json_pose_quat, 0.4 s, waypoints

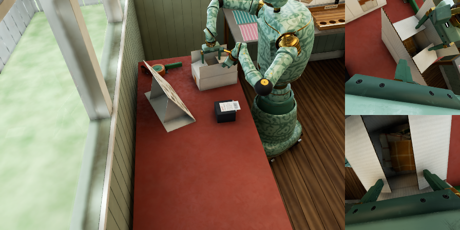R 465 -87 135, 0 0 -100, 99 15 0, 108. L 412 87 202, 35 -49 -80, -60 -77 21, 0. Base. Camera 749 1659 1353, 2 -72 -70, -99 8 -11
{"right": {"position": [0.465, -0.087, 0.135], "rotation": [0.001, 0.654, 0.757, 0.002], "gripper": 0.108}, "left": {"position": [0.412, 0.087, 0.202], "rotation": [0.193, 0.908, -0.275, 0.249], "gripper": 0.000}, "base": [0.000, 0.000, 0.000]}

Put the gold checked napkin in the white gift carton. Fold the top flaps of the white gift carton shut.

{"right": {"position": [0.466, -0.088, 0.124]}, "left": {"position": [0.413, 0.085, 0.199], "rotation": [0.194, 0.907, -0.278, 0.249]}}
